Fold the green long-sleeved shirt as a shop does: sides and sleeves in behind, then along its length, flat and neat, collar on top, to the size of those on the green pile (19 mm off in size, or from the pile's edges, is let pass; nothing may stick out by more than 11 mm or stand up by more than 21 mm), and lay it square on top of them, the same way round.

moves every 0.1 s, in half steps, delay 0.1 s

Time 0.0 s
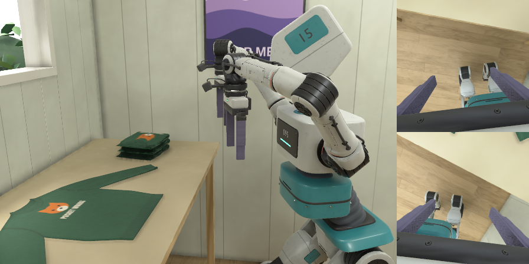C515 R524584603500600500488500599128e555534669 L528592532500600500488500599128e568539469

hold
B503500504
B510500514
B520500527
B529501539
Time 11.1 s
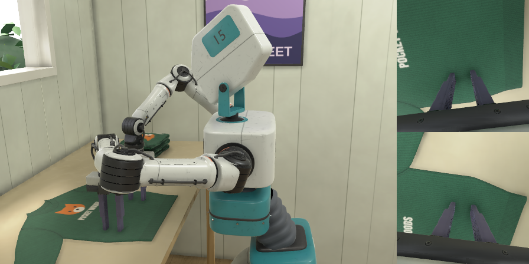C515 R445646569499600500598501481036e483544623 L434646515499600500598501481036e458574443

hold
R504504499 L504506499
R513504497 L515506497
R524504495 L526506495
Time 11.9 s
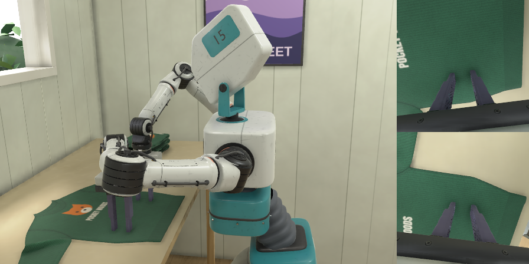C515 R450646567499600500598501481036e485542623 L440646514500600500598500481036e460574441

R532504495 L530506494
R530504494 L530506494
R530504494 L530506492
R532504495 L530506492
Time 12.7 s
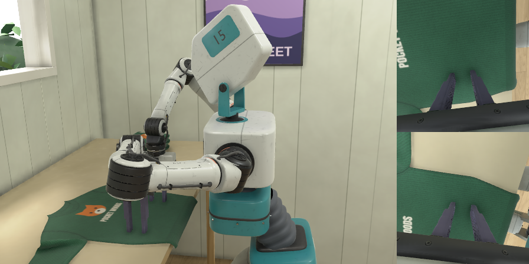C515 R463646565499600500598501481036e489538623 L453646511500600500598500481036e463574436

R532504495 L532504493
R529504496 L528506494
R519504498 L517506496
hold
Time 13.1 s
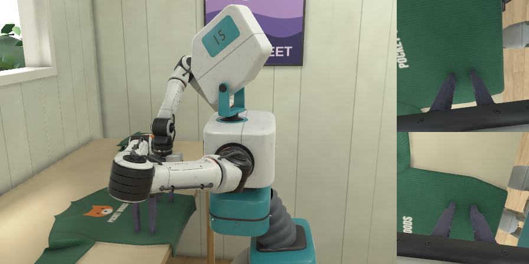C515 R469646564499600500598501481036e491536622 L459646510500600500598500481036e465574435

hold
hold
hold
hold
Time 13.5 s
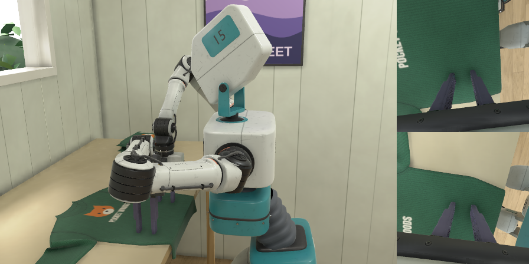C515 R470646564500600500598500481036e491535622 L460646510500600500598500481036e465574435

hold
hold
hold
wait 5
R502490500 L502490498
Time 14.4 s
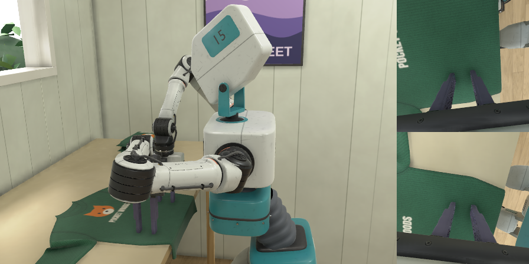C515 R470646564500600500598500481036e491536622 L460646510500600500598500481036e465574435

R500476500 L502476498
R498472502 L496470501
R495476503 L492474500
R485482505500502498500 L484484501498498500500
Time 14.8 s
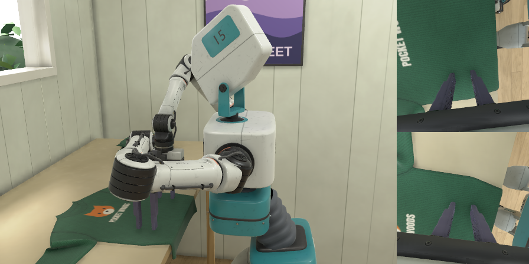C515 R470642564500600500598500481036e492535624 L460642510500600500598500481036e466573435

R471488510500504498500 L471488500500496500500
R455492517500504500500 L453490500500494500500
R440492522500504500500 L436492501500494500500
R426494529500504500500e487518512 L421494504500494500500e486496517
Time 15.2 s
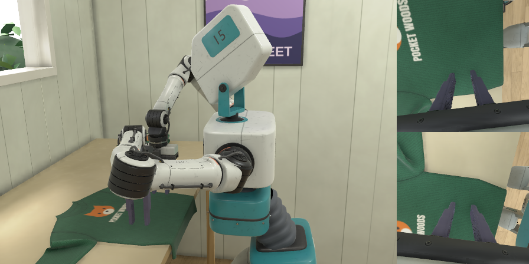C515 R464639566501600500598499479036e492536626 L453639510501600500599499484036e465572435

R417494533500504500500 L411494503e483496523
R413494534 L407494503500496502500e480498526
R411496534500504502500 L405496502500494502500e477498532
R411498532 L405498502500494502500e476500534
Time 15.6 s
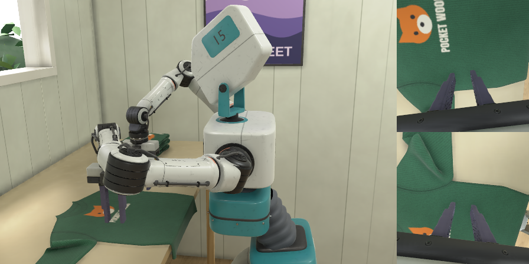C515 R446637573501600500597499477036e488542629 L434637510501600500599499488036e461572440

R416498529502504502500 L410498501500494502500e476500536
R427498525502504500500 L422498502500494502500
R438500521502504500500 L434500504
R449504518502504502500 L444502504500496502500
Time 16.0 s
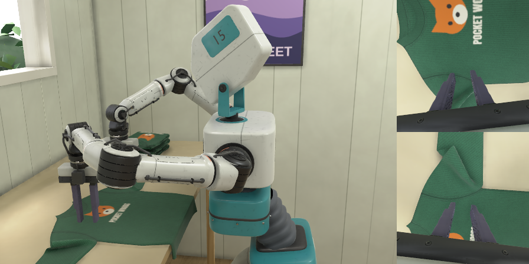C515 R428637580501600500596499473036e481548627 L415637510501600500600498492036e456572448

R456506515500504502500 L453506502500494502500
R458510514 L458512503
R461516512500502502500 L460516504500496502500
R465520509502504502500 L465520503500494502500
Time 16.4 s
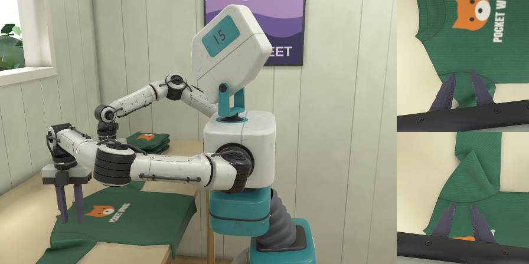C515 R417638583501600499596499471036e477554625 L404638511501600499600499495036e452574455

R469522510 L469522502502494502500
R474524509500504500500e484534497 L471524502502496502500
R476524505e486534499 L475524503500496502500e492506517
R485514503 L487514503
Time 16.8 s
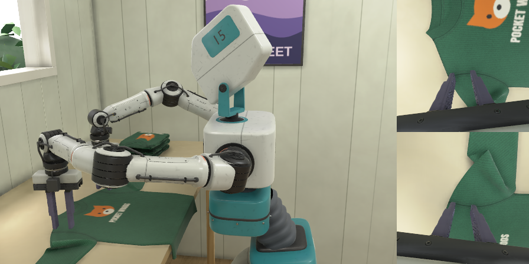C515 R410643585501600500595499468036e473560623 L396643512501600500600499499036e449577459

hold
R502500500 L500500498500500500500
hold
hold
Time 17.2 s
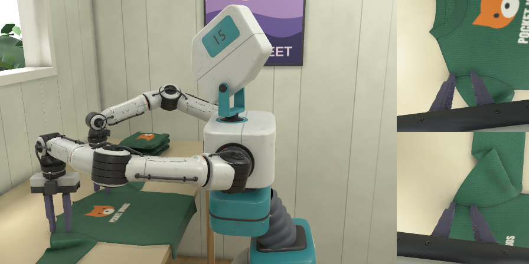C515 R408645585501600500595499468036e472563622 L395645512500600500600500500036e449577460

hold
R500506500 L500508500
R500510500 L500514500
R500510500 L500516500
L500512500
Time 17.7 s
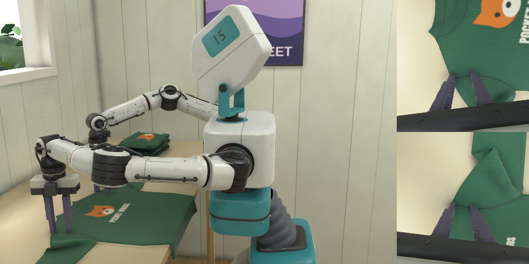C515 R409646586501600500595499468036e472563622 L395646512500600500600500500036e449577460

R498504500 L500512500
hold
R500504500 L500510500
R500506500 L500508500
hold
R498506500500500500495 L500506500500500500495
hold
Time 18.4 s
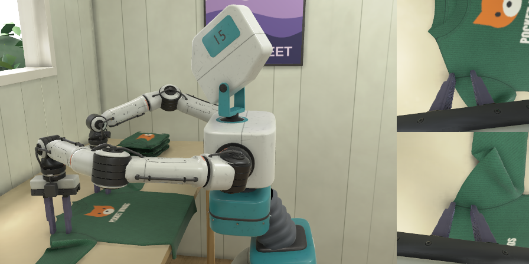C515 R409646586501600500595499468036e472563622 L395646512500600500600500500036e449578460

hold
R500504500
L498508500
R498506500
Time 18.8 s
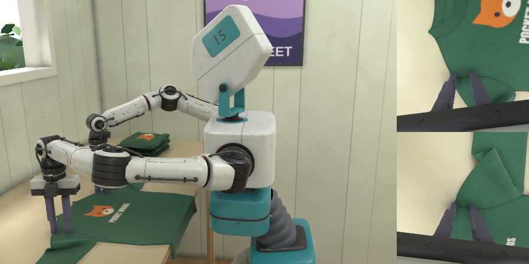C515 R409646586501600500595499468031e472564622 L395646512500600500600500500031e449578460

R498506500500500500496 L498508500500500500496
hold
R500506500502500500495 L498506500500500500495
L498508500
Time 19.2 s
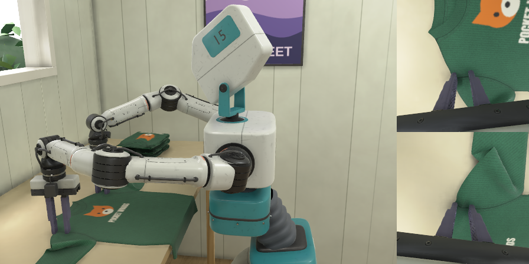C515 R409646585501600500595499468023e472564622 L395646512500600500600500500023e449578460

R500506500500500500495 L498508500500500500495
hold
R498506502500500500495 L498508500500500500495
hold
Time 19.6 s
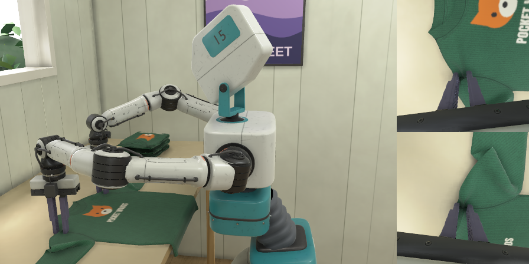C515 R409646585500600500595500468013e472563622 L395646512501600500600499500014e449578460

R498506502500500500496 L498508500500500500496
hold
L498508500498500502497
R500508500
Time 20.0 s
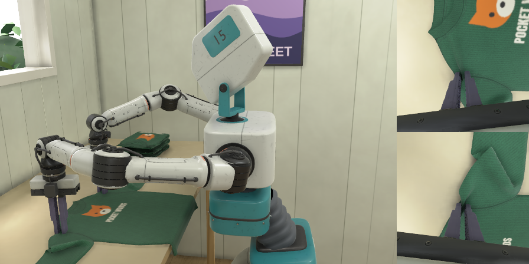C515 R409646585500600500595500468009e472563623 L395646512501600500600499500006e449578460

R500508500500500500497 L498508500500500500500
hold
R498506502
hold
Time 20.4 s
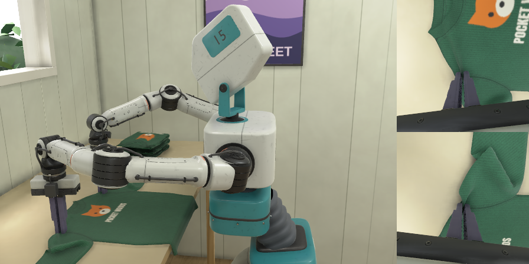C515 R409646585500600499595500468005e472563623 L395646512500600500600500500006e449578460

hold
hold
R500508500
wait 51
R500500500 L500500500
R500492500 L500492500
R500484500 L500484500500502500500
